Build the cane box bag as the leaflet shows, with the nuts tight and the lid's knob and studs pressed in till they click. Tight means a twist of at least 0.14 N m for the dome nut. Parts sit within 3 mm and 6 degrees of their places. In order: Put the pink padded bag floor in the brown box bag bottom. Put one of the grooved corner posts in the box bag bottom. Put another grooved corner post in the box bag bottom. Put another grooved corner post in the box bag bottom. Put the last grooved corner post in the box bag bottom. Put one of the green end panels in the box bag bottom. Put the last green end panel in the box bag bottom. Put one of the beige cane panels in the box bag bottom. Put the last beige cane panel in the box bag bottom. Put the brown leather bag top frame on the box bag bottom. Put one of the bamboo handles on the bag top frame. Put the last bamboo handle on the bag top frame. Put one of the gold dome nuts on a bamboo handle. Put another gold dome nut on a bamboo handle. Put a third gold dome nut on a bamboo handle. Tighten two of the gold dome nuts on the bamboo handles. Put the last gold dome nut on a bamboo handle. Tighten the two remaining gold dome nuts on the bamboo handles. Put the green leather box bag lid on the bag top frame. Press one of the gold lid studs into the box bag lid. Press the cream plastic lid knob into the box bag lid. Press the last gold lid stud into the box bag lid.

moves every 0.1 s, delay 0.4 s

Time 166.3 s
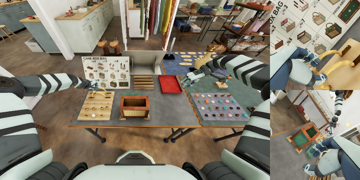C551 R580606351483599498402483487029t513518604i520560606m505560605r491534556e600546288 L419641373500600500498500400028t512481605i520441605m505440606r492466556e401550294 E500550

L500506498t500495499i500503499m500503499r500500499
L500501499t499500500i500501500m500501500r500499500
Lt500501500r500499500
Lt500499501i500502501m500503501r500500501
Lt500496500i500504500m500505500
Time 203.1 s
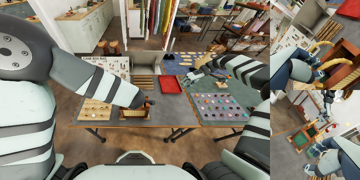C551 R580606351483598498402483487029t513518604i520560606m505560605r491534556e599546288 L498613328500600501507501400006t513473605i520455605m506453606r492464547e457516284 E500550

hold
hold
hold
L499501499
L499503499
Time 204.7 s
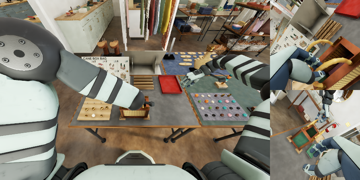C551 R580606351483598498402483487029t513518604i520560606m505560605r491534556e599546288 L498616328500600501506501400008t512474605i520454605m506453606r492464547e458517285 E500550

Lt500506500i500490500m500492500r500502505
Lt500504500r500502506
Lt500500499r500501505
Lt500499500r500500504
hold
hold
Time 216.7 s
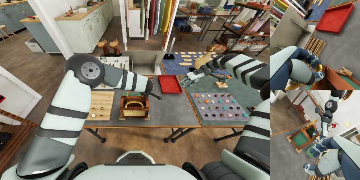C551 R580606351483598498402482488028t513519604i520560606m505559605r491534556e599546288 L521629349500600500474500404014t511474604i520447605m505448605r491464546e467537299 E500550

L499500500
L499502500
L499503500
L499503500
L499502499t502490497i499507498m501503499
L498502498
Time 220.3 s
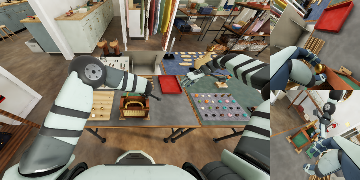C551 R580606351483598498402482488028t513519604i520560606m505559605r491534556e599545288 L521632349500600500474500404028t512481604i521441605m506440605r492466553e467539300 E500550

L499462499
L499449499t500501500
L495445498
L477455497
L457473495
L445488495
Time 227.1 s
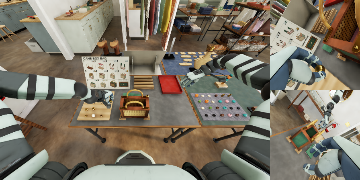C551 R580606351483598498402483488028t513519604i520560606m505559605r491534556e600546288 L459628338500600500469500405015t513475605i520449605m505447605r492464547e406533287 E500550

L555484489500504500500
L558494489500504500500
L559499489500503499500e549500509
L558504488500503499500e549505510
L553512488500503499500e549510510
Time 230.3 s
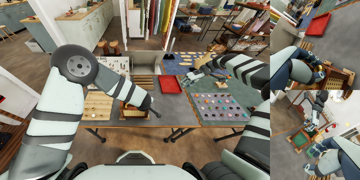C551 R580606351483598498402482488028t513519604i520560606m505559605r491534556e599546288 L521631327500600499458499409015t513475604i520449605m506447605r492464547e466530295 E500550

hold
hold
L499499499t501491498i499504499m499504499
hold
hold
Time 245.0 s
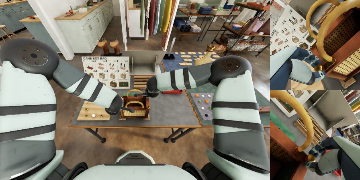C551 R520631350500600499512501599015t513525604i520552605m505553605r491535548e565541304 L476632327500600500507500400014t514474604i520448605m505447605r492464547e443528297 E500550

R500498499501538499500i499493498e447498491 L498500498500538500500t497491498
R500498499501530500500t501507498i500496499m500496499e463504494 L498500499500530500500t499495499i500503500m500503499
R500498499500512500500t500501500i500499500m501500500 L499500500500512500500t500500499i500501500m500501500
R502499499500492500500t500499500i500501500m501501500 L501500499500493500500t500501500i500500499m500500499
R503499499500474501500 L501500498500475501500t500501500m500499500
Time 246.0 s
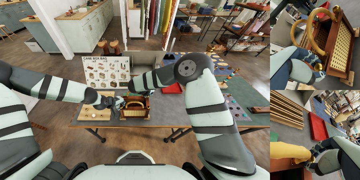C551 R521632350500600499565501576018t513523604i520553605m506555605r491536547e538537302 L476632327500600499450499413018t515475604i521445605m505445605r492464547e414534293 E500550

R501500499499455501500t500499500i500502500r500499502 L502499500500454500500
R501499499499451501500t501502501i500497500m500497500r500498509 L502499500500449500500t498498500i500503500m500504500r500502509e550509500
R501499499500448501500t501503501m500496500 L501499499500447500500t498498500i500501500m500502499
R500499499500454501500t501500500i500499500m499500500 L500500498500454500500t498500500m500501500r500501507
R499499499500476501500t501504499i499498499m499498499r500500501 Lt499498500i500502500m500501500
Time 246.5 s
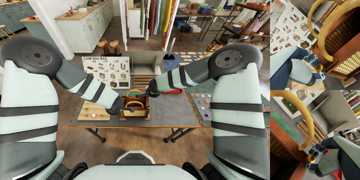C551 R521632350500600499495501600021t512523604i520555605m506557605r491536547e556531300 L475632327500600499521499402022t515477604i520443605m505443606r492464547e447526296 E500550

R498500499500503500500t501511497i499495498m499495498r500500498 L498500498500503500500t500495499i500503499m500504499
R498499498500528499500t501516495i499492497m500493497 L497499498500528500500t501488496i499507498m499508497r500500498
R498499497500544499500t501511496i499494498m500496498r500500498 L498499498500544499500t502482494i499509497m499511496
R498499498500550499500t503511496i499493498m500496498r500500498 L498499499500550499500t501483494m499509496r500500497e459491501
R498498499501551500500t504513496i498491498m500495498r500500498 L498499499500551500500i499509497m500509496e452491499
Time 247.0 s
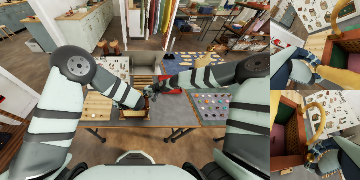C551 R520631350499600499434500575017t513525604i520555605m505555605r491534555e575535297 L475632327500600499578500438018t513476604i520445605m506444606r492466555e464531296 E500550

R498498500501547499500t504514495i498490497m500494498r500500498 L498499499501547500500t499484494r500500498e457488492
R498498500501543499500t504516495i498489497m500493498r500500498 L498499499501543500500m500508497r500500498e461488488
R499498500501542499500i498488497r500500498 L499500499500541500500r500500498e463492489
R500498500501542500500 L499500499499541499500e468497492
R499498500501542500500i498489497m500495498r500501498 L498499500500541499500t498484495r500500498e475501496
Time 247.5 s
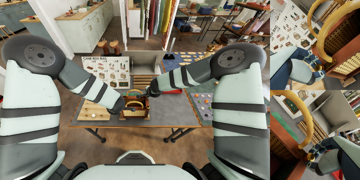C551 R521632350500600499510501599013t512527603i520555605m505552604r491534552e557531299 L476632327499600499507499400013t515473604i520448605m505447605r492466552e449525295 E500550

R499498500500534499500t502510497i499494498m500498499r500500499 L499499500501534499500t499491497i499505499m500505498r500500499
R500498499500516500500t500502500i500499500m500500499r500500501 Lt500498500i500501500m500501500r500500501
R500498499500496500500t501500500i500501500m500501500 L499500500500495500500t500500499i500499500m500499500
R501499499500477500500t501499500i500501500 L500500500500476500500t500501500r500500501
R502499499500466501500m500501500 L501499499500466500500m500499500e540491498
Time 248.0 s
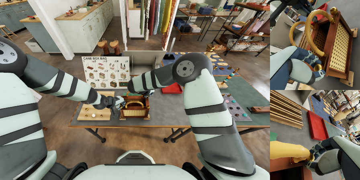C551 R521632350500600500576500565013t512526604i520554605m505550604r491534549e536537302 L476632327500600500436500423013t514473604i520447605m505447605r492466550e433521290 E500550

R501499499500462501500t500499500i500501500 L501499499500462500500t500501500i500500499e553491496
R501500499500462500500t500498500i500502500m500502500 L501499499500462500500t500501500i500499500m500498500e549498498
R501500499500462500500i500502499e541493499 L501499499500462500500t500501500m500499500e536506504
R500500498500459501500 L501499499500458500500i499500500e530512508
R500500499499454501500 L501499500501453500500
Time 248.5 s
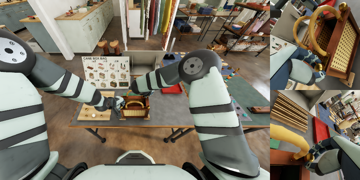C551 R521631350500600499554501584017t512525604i520556606m504553604r491534550e539535301 L475632327500600499461499408017t515475604i521445605m505445605r492466551e439520290 E500550

R500500499499450501500t500503500i499497500m501501500r500500505 L501499500501450500500t498499500i499502500m501503500r500500505e534516505
R501499498500448501500 L501499499500448501500t498500500i500499500m501501499e522520511
R500499499500455501500i500499500 L500500498500454500500t499493499i500502500m500503499r500500503
R499499499500476500500t501503500i500499500m500498500 L499500499500476500500t501486496i499505498m500506497r500499498
R498500498500502500500t501508498i499496499m500495499r500500498 L498500498500502500500t502481494i499509498m499509497r500500497
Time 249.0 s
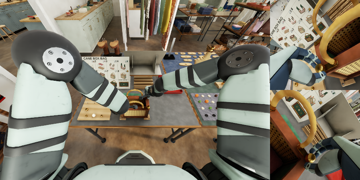C551 R521632350500600499477501597021t512523604i520558605m504555605r491534550e563531299 L475632327500600500540500408020t514477604i520444605m505444605r492466551e462522290 E500550

R497499497500528499500t502514495i499493498m500492497 L497499498500528500500t502484494i499507498m500510496
R498499497500544499500t501511496i499495498m500495498 L498499498500544500500t501486495m500508497r500500498
R498499498500550499500t502511496i499494498m500494498r500500498 L497499498500550499500t500485494m500509496r500500498
R498499499500550499500t503513495i499492498m500493497r500500498 L498499499500550499500t499485495m499509497r500500498e454489501
R498498500501548499500t503514495r500500498 L498500499500547500500i499507498r500500498e459489496
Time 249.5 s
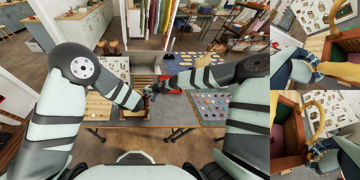C551 R520632350499600499441500581016t512527604i520557605m505555605r491534554e575535297 L475632327500600500572500431014t514473604i520447604m505446605r492466552e468528292 E500550

R498498500501544499500t503516495i499491498m500492498r500500498 L498500499500543500500r500500498e466489492
R499498500501542499500r500500498 L498500499500541500500e467493494
R499498501501541499500m499494498r500500498 L498500500500541500500e471499499
R499498501501542499500 L498500500500541500500t497485494r500499499e472505503
R499498500501536500500t503513495i498494498m500497498r500501498 L498500500500535499500
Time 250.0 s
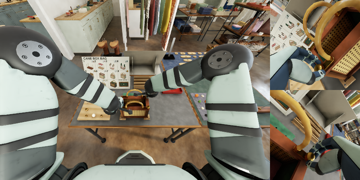C551 R521632350500600499526501597013t512529603i521556605m505553604r491534551e552531300 L476632327500600499491499400013t515472604i520447604m504447605r492466550e451521291 E500550

R500498500501520500500t504511496i498495499m500498499 L499500500500520499500
Rt504510497
Rt504511496r500501499 Lt497485495r499499499
Rt503513496i499492498m500496499
R501498500r500501499 L499500500
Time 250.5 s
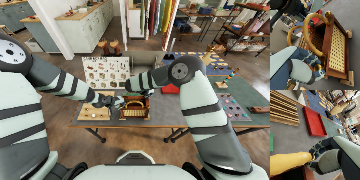C551 R521632350499600499581501558012t511528604i520556605m505552604r491535548e534540302 L476632327501600500430500429013t515472603i520447605m504446605r492465548e436521290 E500550

Rt502509498i499495499m500497499 L499500500500499500500t498491497i500504499m501505498
R501498500500497500500t500501500i500499500m500500499r500499500 L499500500500496501500t500498500i500501500m500501500r501500500
R501498500500489500500t500499500i500501500m500501500r500499501 L499500500500489501500t500501500i500499500m500499500
R501498500500476500500i500501500 L500500500499476500500e513497499
R501499500500466500500t500500499i500502500m500501500 L500500499500466500500t500501500i499499500m500499500e515498500
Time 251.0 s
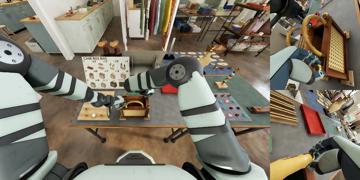C551 R520632350500600499582501557013t512528604i520556605m504551605r491536547e533540303 L476632327501600500428501430013t514472604i520447605m504446605r491464547e434521290 E500550

R501499499500463500500t500500499m500501500 L501499499501462500500e534497499
R501499498500462501500t500499500i500502500m500502500 L501499499500461500500t500501500i499499500m500499500e552497496
R502500498500462501500i499500500 L502499499500462500500t500501499e546503499
R502500498500459501500i500499500m500502499 L502499499500459501500i500500499e535510505
R500500499499454501500 L501499500500453500500
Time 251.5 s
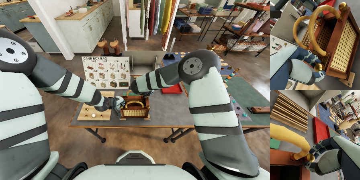C551 R521632350500600499553500585018t512525604i520557605m504553605r491535548e540535301 L475632327500600499462500408018t514475604i520444605m505444605r492464547e440520290 E500550

R500500499499451501500t501502500i500497500m501498501r500499508 L500499500501449500500t499499501i501501501m501503500r500502508e529517508
R501500499500448501500i500495500 L501499499501447501500t499503501i501502501m501504500e518523515
R500500499500454501500t501500500i500499500m501502501 L500500498500454500500
Rt500505499i499496499m500500499r500500502 Lt500498500i500500499m500501500
R499499498500502500500t501512496i499494497m500496497r500500498 L498500498500503500500t500490498i499503499m499505498r500500499
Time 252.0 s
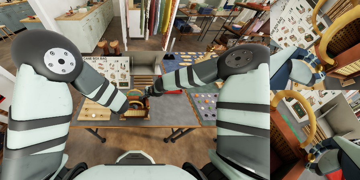C551 R521632350500600499477501597020t512524604i520558606m504556604r491535548e562531299 L475632327500600499540499408020t514476604i519444604m505444605r492464547e462522289 E500550

R498499497500527499500t501517494i499491497m500493497e485496503 L498499497500528500500t501482495i499506498m499508496r500500497
R498499497500544499500t501508498i499494499m500497499 L498499498500544500500t501482494i499508498m499510496
R498498498500550499500t502508498i499494499m500497499r500500498 L498499498500549500500t500486495i499506498m500508496
R498498500500551499500t503511497i498492498m500495499r500500498 L498499499500551500500t500485494i499507498m500509496r500500498e456489500
R498498501501548499500t503513495i499491497m500494498r500500498 L497500499500547500500r500500498e459488495
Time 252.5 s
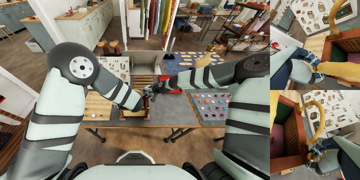C551 R521632350500600499441500581015t512528604i520556605m505555604r491534554e575534297 L475632327500600500572500431016t513474604i520446605m505446606r492466554e467528292 E500550

R499498500501544499500t504516494i499491497r500500498 L498500499500543500500r500500498e465489492
R500498500501541499500r500500498 L498499499500541500500t498485495r500500498e467493494
R500498500501541499500t504518493i498490497m499493497r500500498 L499500500500540500500e471499499
R500498500501542499500r500501498 L499500500500541500500r500499498e478504502
R500498500501535499500t502511497i499494499m500496499r500500499 L498499500500535499500t499491497i499504499m500505498r500500499e481506504
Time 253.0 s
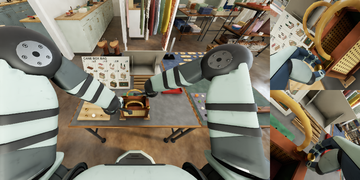C551 R521632350500600499526501597014t512528604i520555605m505554604r492534551e552531300 L476632327500600499491499400013t515472603i520447605m505447605r492466551e451521291 E500550

R501498500500515500500t500502500i500499500m501500500r500500501 L498499500500516499500t500498500i500501500m500501500r500500501
R502498500500495500500t500499500i501500500m501501500 L499499500500495500500t501500500i500499500m500499500
R502498499500477500500i500501500m500501500 L500500499500477501500t500501500e509498499
R502499499500466500500t501500500i500501500m500501500 L501500499500465500500i500499500m500499500e512499500
R501499499500462500500t500500499i500502500m500502500 L501499499501462500500t499501500e533497498
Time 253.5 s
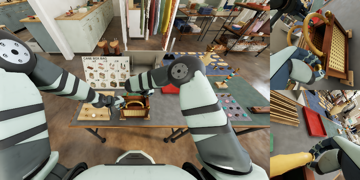C551 R521632350500600500581500558014t512528604i520555605m505553604r492535549e534540302 L476632327500600500431500428014t515472604i520446605m505446605r492465548e439520290 E500550

R501500498500461501500 L501499499501462501500i500499500m500499500e546498497
R502500498500462501500t500500499 L501499500500462501500e538505501
R502500499499460501500 L502499500500459500500e527512508
R500500499499454500500i500499500 L500499500501453500500t500500499e532514507
R499500499500450501500t500500501i499497500m500499501r500499505 L500499500501449500500t498499500i500502500m501503500r500501506e531517507
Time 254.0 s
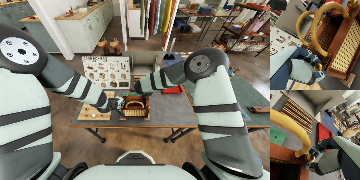C551 R521632350501600500541500591019t512525604i521557605m505556605r492534550e543534301 L476632327500600499475499403018t515475604i520443605m505444605r492466550e447519289 E500550

R500500499500448501500t500501501i499495500m500497501 L500499500501447500500t498500500i500499500m501500500e524520510
R501499499500454501500t501500500i499499499m499500500 L500499499500453500500t499494499i499502500m500503499r500500504
Rt501506498i499496498m500497498r500501500 Lt501486496i499505498m500505497r499499499
R499500498499502500500t502513495i499493497m500494497r500500498 L498500498500503500500t502481494i499509498m499509497r500500497
R497499497499527499500t502516494i499490497m500493497 L497500498500528500500m500509497
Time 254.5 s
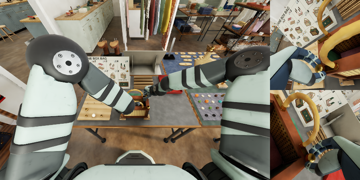C551 R521632350500600500459500591019t512525604i520556606m506557605r492534552e567532298 L476632327500600500557500418019t514476604i520444605m505444605r492467553e464524291 E500550

R498499497500544499500t501511496i499492498m500495498r500500498 L497499498500544500500t500486495r500500498
R498499498500550499500t502513496i498491498m499494498r500500498e455493507 L497499498500550500500t499484494m500508497r500500498e462490503
R498498499500551499500t503514496i498490498r500500498 L497500499500551500500r500500498e455490502
R498498500501548499500t503515495m500493498r500500498 L497500499500548500500r500500498e460488495
R499498500501544499500i499490497r500500498 L497500499500543500500r500500498e466489492
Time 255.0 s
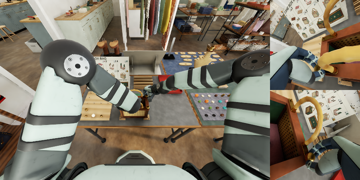C551 R520632350500600499456501590014t512528603i520556605m505554604r492533553e572533297 L475632327500600499560500420013t515472604i520447605m505446605r492467552e466526292 E500550

R499498500501541499500t504517494m500494498r500500498 L498500500500540500500e467494494
R499498501501541499500t503514495i499491497m500495498r500501498 L498500500500540500500t498485494r500499498e471499498
R499498501501542499500t504516494m499494498r500501498 L498500500500542499500e478503502
R500498500500535500500t504517494i498491497 L498500500500536499500
R500498499500519500500r500501499 L499500500501519499500
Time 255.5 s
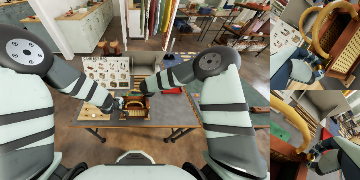C551 R521632350499600499541501591013t512528603i520554605m505553604r492534550e548533301 L476632327499600499476499403013t515472604i520447605m505446605r492466549e448520290 E500550

Rr500501499 L499500500501506500500i499507498r500499499
hold
Rt504515495i498491498m501496498r500501499
R501498500500499500500t502508498i499495499m500498499 L499500501500499500500t498491497i499504499m500505498
R501498500500497500500t500501500i500499500m500499500r500500501 L499500501500496500500t500498500i500501500m500501500
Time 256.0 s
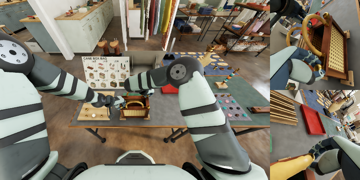C551 R521632350500600499583501556013t512528604i520554605m504552604r492535548e533541303 L476632327501600500428500430013t515472603i520447605m505446605r492465548e437521290 E500550

R501498500500489500500t499500500i500500499m499500500r500499501 L499500500500489500500t500501500i500499500m500499500
R501499499500476500500t500500499i500501500m500501500 L499500500500476501500e513497498
R501499499500466500500i500501500 L500499499500465501500t500501500i500499500m500499500e516497499
R501499498500462501500t500500499i500502500m500502500 L501498499500462500500m500499500
R501500498500462501500m500502500 L501499499501462500500t500501500i499500500e546499497
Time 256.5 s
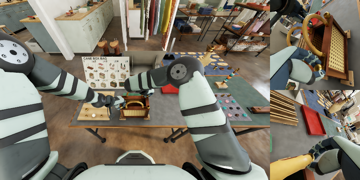C551 R521632350500600499580500560015t512526604i520555605m504553604r492536547e533540303 L476632327500600500431500427015t515473604i520446605m505445605r492464547e437521290 E500550

R502500498500462501500 L502499499501461500500i499500499e537506502
R501500499499459501500 L502499499500458500500t500500499e527513508
R500500499499454500500 L501499500500454500500m500501500e532514507
R500500499500450500500t501499501i500498500m501499500r500499508 L500500500500450500500t498499501i500502501m500502501r500502509e531517507
R500500498500448501500t501501501i500496500m501497500 L500499499501448501500t498503501m500504500e524520511
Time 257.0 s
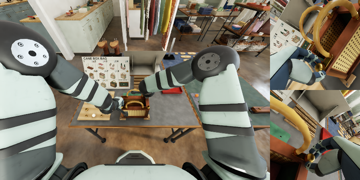C551 R521632350500600500527500596019t512525603i520557605m504556605r492535548e547533301 L475632327500600500490500401019t515475604i520444605m505443605r492464547e451519289 E500550

R500500498500455501500i500496500m501501500 L500499499500454501500i500503501r500501507
R500499499500477501500t500501500i499499500m500499500r500500502 L499500499500476500500t500496499i500501499
R499499499500502500500t501506498i499497499m500497499r500500499 L498500498500503500500t501488496i499504498m500506497r500499498
R498499497499527499500t501511496i498494498m500494498r500500497 L497500497500528500500t501481494i499507497m499509496r500500497
R498499497499544499500t501506498i499497499m500497499 L498499498500544500500t501486495i499505498
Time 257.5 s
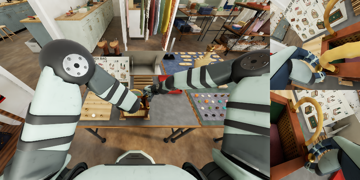C551 R520632350500600500442500582018t513525604i521556605m505556605r492534554e572534298 L475632327500600500571500430019t513477604i520445606m505445606r492467555e465527292 E500550

R498499498501550499500t501506499i499495499m500496499r500500498 L498499498500550499500t500485495i499506498r500500498
R498499500501551499500t502509498i499494499m500495499r500500498 L497499499500551499500t499485495i499507498m500509497r500500498e455489500
R498498500501548499500t502512497i499492498m500494498r500500498 L497499499500547500500r500500498e459488495
R499498500501543499500t503514495r500500498 L498500499500542500500r500500498e465490492
R500498500501541500500t503516494i499492497m499494497r500500498 L498500499500541500500e467494494
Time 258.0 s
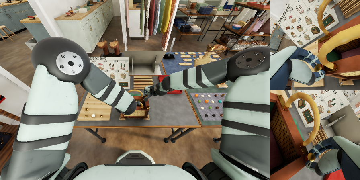C551 R520632350500600499473501596015t512527603i520556605m505554604r492534553e568532298 L475633327499600499543500410014t515473603i519447604m505446605r492466553e463525292 E500550

R500498500501542499500r500500498 L498500499500541500500t497485495r500500498e471498498
R500498500500542499500t503517494i499491497m500493497r500501498 L498500500500541499500e478503502
R500498500500534499500t502511497i499495499m500496499r500500499 L498499500500535499500t498491497i500505499m500505498
Rt500502500i500499500m501500500r500500501 L499499500501516500500t500498500i500501500m500501500r500500501
R501498499501494500500t500499500i500501500m500501500 L499500500501495500500t501500500i500499500m500499500
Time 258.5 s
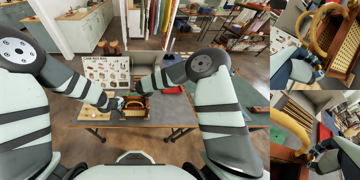C551 R520632350499600499554501584013t512527604i520554605m505552604r492534550e543534301 L476632327499600499462499408013t515472604i519447604m505447605r492466550e444519290 E500550

R502498499501476500500i500501500m500501500 L500500500500477500500t500501500e511498499
R502499499500466500500t500500499i500501500m500501500 L501499499500466500500i499499500m500499500e515498500
R501499499499462500500t500500499i500501500m500501500 L501499499500462500500t500501500e531497499
R501500498499461501500t500500499i500502500m500502500 L501499499500462500500i500499500m500499500e540500500
R501500498500462501500e542493498 L501499499501462501500t500501499i500500499e534507504
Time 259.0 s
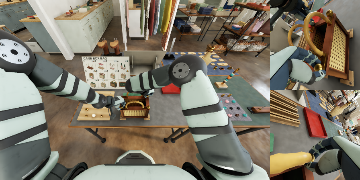C551 R521632350500600500575500566017t512525604i520555605m505554605r492534550e534539302 L476632327500600500438500422016t516474604i520445605m505445605r492466550e439520290 E500550

R501500499500459501500 L501499500501458501500e531513508
R500501499499454501500t500499501 L501499500500453500500
R500500499499450501500i500497500m500499501r500499506 L501499500500449500500t497502501i501500501m500503500r500500506e535515505
R501499498500448501500t500502501i500495500m500497501 L500499499501448501500t497504501i501502501m500504500e523520511
R500499499500454501500m500501500 L499499499501454500500
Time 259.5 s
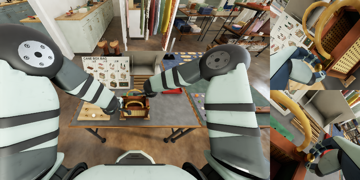C551 R520632350500600500512500599019t512524603i520558605m505556605r492534550e551532300 L475632327500600499504499400019t515475604i519444605m505444605r492466550e453520290 E500550

Rt501502499i499499499m500499499r500501501 L499500499500477500500t499500500m500501499
R498499498500503500500t501508498i499496499m500497498r500501498 L498500498500503500500t500491498i499502499m500505498r500500499
R498499497500528499500t502512496i499494498m500494498r500500497 L498500497500528500500t501484496i499505498m500508496r500500497
R499499497500544499500t501508498i500496499m500496499r500500497 L498499498500544500500t502481494i499507498m500510496
R498499498500550499500t502508498i499494499m500495499 L498499499500550500500t501490497i499504499m500507497
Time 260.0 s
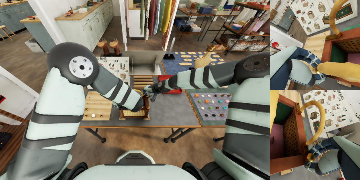C551 R520632350500600500434500575017t512525604i520556606m505555605r492533556e575535297 L475632327500600500579500438021t513479604i520445605m505445606r492466556e467528293 E500550

R498499500501550499500t502511497i499492498m500494498r500500498 L498499499500550500500t500488497i499505499m500508497r500500498e456489500
R498498500501548499500t502513496m500493498r500500498 L498500499500547500500t499487496i499506498m500509497r500500498e459488495
R499498500501544500500t503516494i499492497m500493497r500500498 L498500499500543500500t499484495i499507498m500510496r500500498e465489492
R499498500501542500500r500500498 L499500499500540500500r500500498e467493494
R500498500500542499500i498491497m499493497r500500498 L499500499499540500500r500500498e472499498
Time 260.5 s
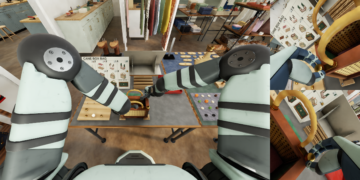C551 R521632350500600499492501600014t512527604i520555605m505554605r492534552e563531299 L475633327500600499525500403014t514474603i520447605m505447605r492466553e459524292 E500550

R500498500500541499500t503516495i498492498r500501498 L499500499499541499500r500500498e479503502
R500497500501535499500t503517494i498491498r500501498 L499500500500536499500
R500497499501519499500 L499500500500519500500t498485495r500499498
Rt503516495i499492498m500494498r500501499 L499499499500506500500
Rt503513496i499493498m500495498
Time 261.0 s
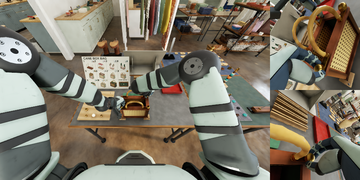C551 R521632350499600499567501575013t512527604i520554605m505552604r492534549e540536302 L476632327499600499448499415014t515473604i519447605m506447605r492466550e442519289 E500550

R502499499500500500500t503508498i500496498m500497499r500501499
Ri499496499 Lt498487496i500505499m499509497r499499499
Rt502506498i500497499m500499499 Lt498486495i500506498m499509496
R500498499500499500500t501504499i500498500m500499500 L499500499500498500500t498492498i500504499m499506498r500499500
R501498499500496500500t500501500i500499500m500499500 L499500500500496500500t500499500i499501500m500501500r501501501
